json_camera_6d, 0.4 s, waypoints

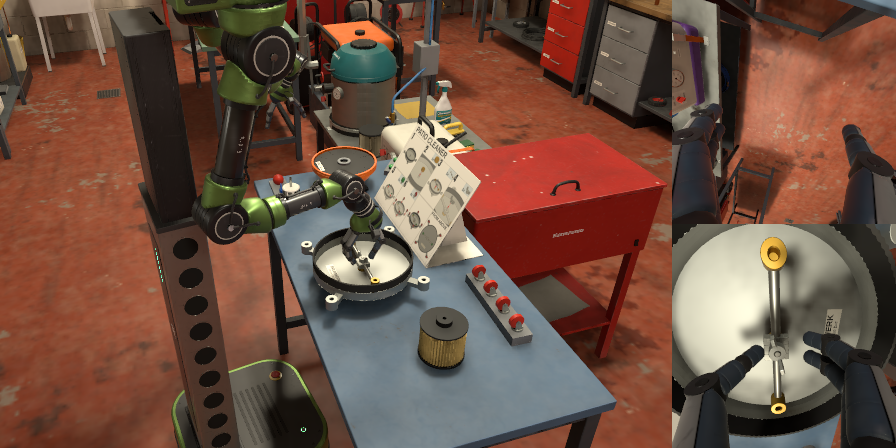R 71 87 1679, -9 86 50, -92 12 -37, 42, tips 0 -31 145, 12 29 147, -12 29 147. L -195 -403 2338, 8 74 67, -88 36 -30, 126, tips 0 75 145, 12 -74 147, -12 -74 147. Base. Camera 1099, -2 -84 -55
{"right": {"position": [0.071, 0.087, 1.679], "rotation": [0.378, 0.497, -0.781, -0.921, 0.121, -0.369], "gripper": 0.042, "thumb": [0.000, -0.031, 0.145], "index": [0.012, 0.029, 0.147], "middle": [-0.012, 0.029, 0.147]}, "left": {"position": [-0.195, -0.403, 2.338], "rotation": [0.460, 0.567, -0.683, -0.884, 0.360, -0.297], "gripper": 0.126, "thumb": [0.000, 0.075, 0.145], "index": [0.012, -0.074, 0.147], "middle": [-0.012, -0.074, 0.147]}, "base": [0.000, 0.000, 0.000]}

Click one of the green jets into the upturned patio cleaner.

{"right": {"position": [0.073, 0.087, 1.681], "rotation": [0.386, 0.495, -0.779, -0.918, 0.124, -0.376], "gripper": 0.027, "thumb": [0.000, -0.020, 0.145], "index": [0.012, 0.023, 0.147], "middle": [-0.012, 0.024, 0.147]}, "left": {"position": [-0.195, -0.403, 2.338], "rotation": [0.460, 0.568, -0.682, -0.885, 0.359, -0.298], "gripper": 0.126, "thumb": [0.000, 0.075, 0.145], "index": [0.012, -0.074, 0.147], "middle": [-0.012, -0.074, 0.147]}, "base": [0.000, 0.000, 0.000]}
